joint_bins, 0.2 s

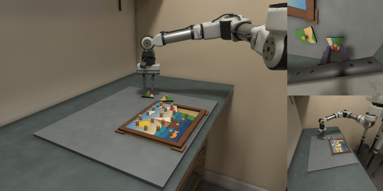R joints 63 97 -102 84 99 -78 83, 779 -223 62, 0 0 -100, 90 43 0, 28. Torso joints 632. Base. Camera 294 650 390, 48 -81 -35, -86 -50 -1

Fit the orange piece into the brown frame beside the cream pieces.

127 126 127 128 126 129 128 65 128 128 128 128
